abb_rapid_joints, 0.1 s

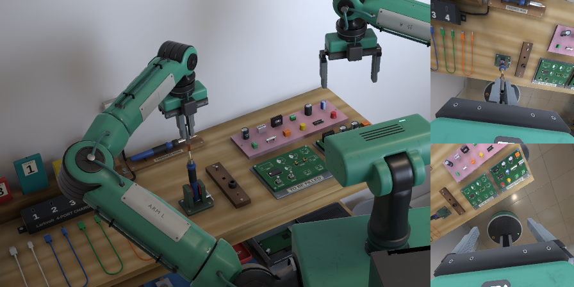R joints 135 17 -108 76 -49 98 -125, 574 -62 335, 0 0 -100, 0 -100 0, 110. L joints 138 49 -121 93 119 -96 58, 571 338 243, 0 0 -100, 36 -93 0, 10. Torso joints 447. Base. Camera -838 337 1283, 79 -4 -61, -11 -99 -8
T_ROB_R: MoveAbsJ [134.9,17.5,-107.7,76.1,-48.5,98.5,-125.1], vmax, fine, tool0;
T_ROB_R: g_MoveTo 110.0;
T_ROB_L: MoveAbsJ [137.8,49.3,-121.2,92.7,119.4,-96.1,57.5], vmax, fine, tool0;
T_ROB_L: g_MoveTo 9.9;
Set_torso [447.5];
Set_base [0.0,0.0,0.0];

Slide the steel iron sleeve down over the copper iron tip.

T_ROB_L: MoveAbsJ [137.9,49.1,-120.9,92.2,119.6,-96.7,57.4], vmax, fine, tool0;
T_ROB_L: g_MoveTo 7.3;
Set_base [-0.1,0.0,0.0];
